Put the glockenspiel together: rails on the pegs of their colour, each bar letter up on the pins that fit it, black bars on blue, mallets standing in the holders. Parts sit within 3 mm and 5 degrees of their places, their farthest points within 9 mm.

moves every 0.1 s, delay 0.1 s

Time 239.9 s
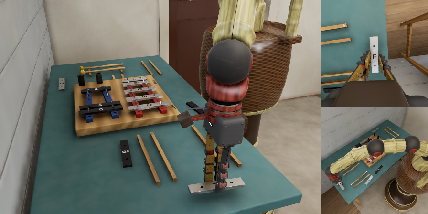C527 R527604375500600499513499401024e555477460

R480484551500535500500
R479484553500538500500
R480485553501538499500
R479486553501538499500
R479487553501538500500
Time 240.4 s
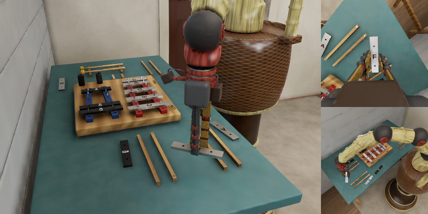C527 R517596400500600499451499413024e549458476

R479487554502538500500
R479487553502538500500
R479488554501538500500
R479488553501538500500
R479490554501538500500
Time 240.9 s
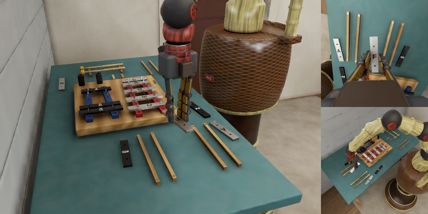C527 R505591427500600499407500464024e544446492

R478493554501539500500
R478497554501539500500
R478499554501539500500
R479501554501539501500
R479502554501539501500
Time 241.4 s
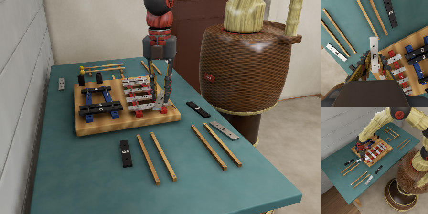C527 R494589455500600499406501533024e539439506

R479502554501538500500
R478503554501538500500
R479505553501538501500
R481506549501535501500
R483508542500530500500
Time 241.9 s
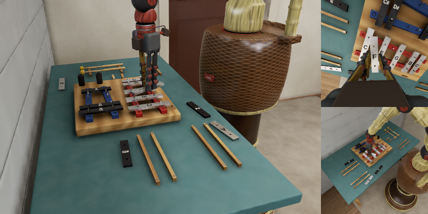C527 R483591482500600500448500585024e532437519

R489511528500520500500
R494512515501511501500
R498508505
hold
R501499500500500500500
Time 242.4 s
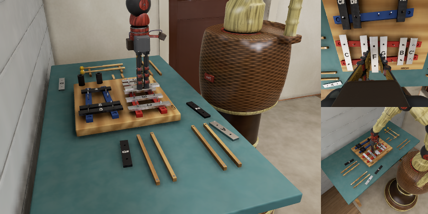C527 R479596493499600500472500596024e528440522

hold
hold
R500500501
R501501501
R501502500499501501500
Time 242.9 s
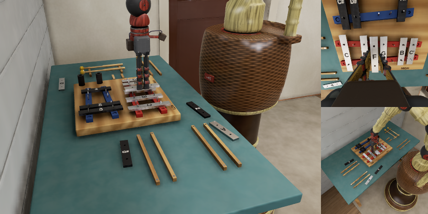C527 R479596493499600500472500596024e528440522

R501503500
R500504501500500500500
R500505501
R500504501
R501504501
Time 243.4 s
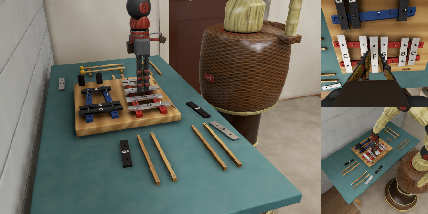C527 R479598492499600500473500596024e527441521

R501504501
R501505501
R501504501
R501504501500500500510
R501502500500500500505
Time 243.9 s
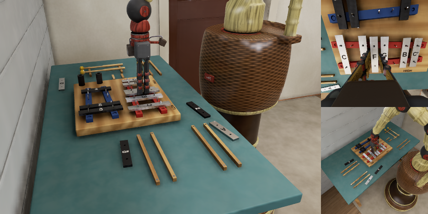C527 R479601493499600500473500596024e526443520

hold
R500499501
hold
hold
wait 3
R501494500500500501507
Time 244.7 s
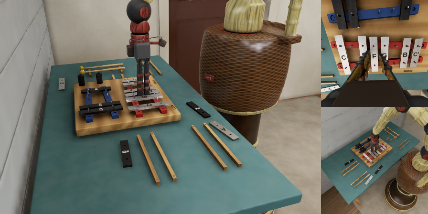C527 R479601493499600500473500596029e526443520

R502487500500501500500
R506479500500504500500
R512477499500509500500
R525481496500519500500
R537488493500528500500
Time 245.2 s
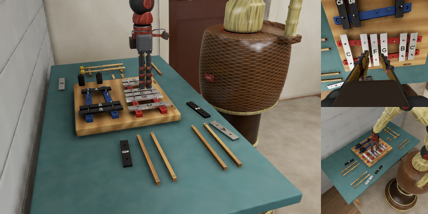C527 R484592491498600500487500599036e533436522

R546494491500535499500
R550497491500538499500
R551503491500539499500
R550509491499539499500
R548517491499538499500
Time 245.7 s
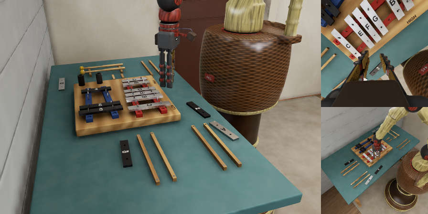C527 R509593486499600501550500587036e546432519

R546522492499536499500
R542524492499533499500
R537521493499529500500
R527516496500521500500
R517510498499513499500
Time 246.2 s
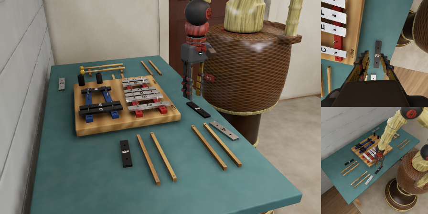C527 R529603482499600501588501548036e551437510

R508505500499506499500
hold
hold
hold
R500505499
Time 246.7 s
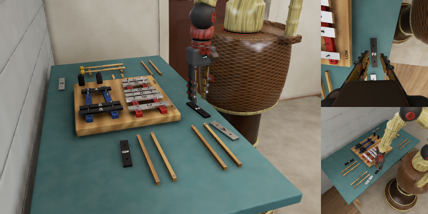C527 R531605482500600500590500544036e551437509

R501511498
R501518498
R501520499
R500517500
R501512501
